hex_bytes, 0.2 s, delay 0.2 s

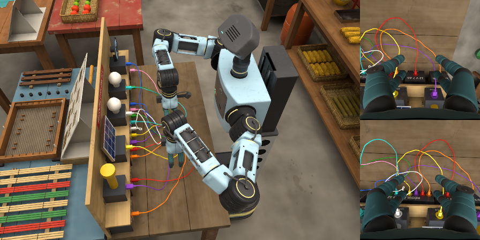R -47 979 795, -1 100 0, 17 0 -99, 59, tips 19 -38 131, 19 37 131, -19 37 131, -19 -38 131. L -24 979 584, -1 100 0, 14 0 -99, 60, tips 19 38 131, 19 -38 131, -19 -38 131, -19 37 131. Base. Camera 1229, 0 79 62, 100 0 0

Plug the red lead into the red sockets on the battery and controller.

7FB80180580080080078280080080080080080080080080080080080080080080080080080076D800800800800800800800800800800800800800800800
